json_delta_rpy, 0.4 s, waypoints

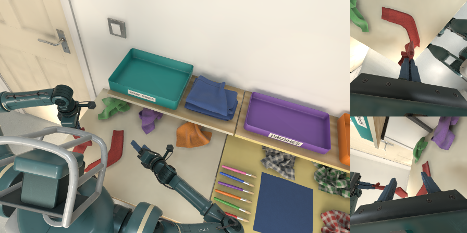R 418 -33 196, 52 81 -26, 38 -49 -78, 66. L 349 209 288, 0 -1 -100, -92 -39 1, 3. Base. Camera -83 -305 1167, 59 14 -80, 33 -94 7

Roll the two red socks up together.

{"left": {"grip": 0.00}, "base": {"forward": 0.0, "left": -0.1, "turn_left": 0.0}}
